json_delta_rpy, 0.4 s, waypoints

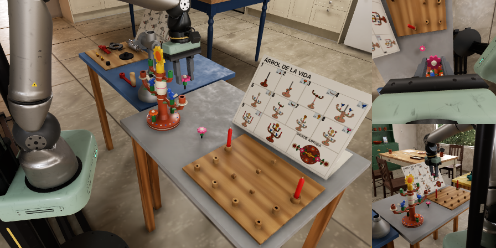R 465 154 1088, 7 -12 -99, -89 -46 -1, 35. Base. Camera 372 -649 1514, 9 79 -60, 99 -12 -1

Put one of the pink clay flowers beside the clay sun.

{"arm": {"position": {"x": -27.9, "y": 85.0, "z": 34.4}, "rotation": {"roll": 0.4, "pitch": 0.3, "yaw": -1.3}, "grip": 0.27}, "base": {"forward": -0.1, "left": 0.1, "turn_left": 0.0}}
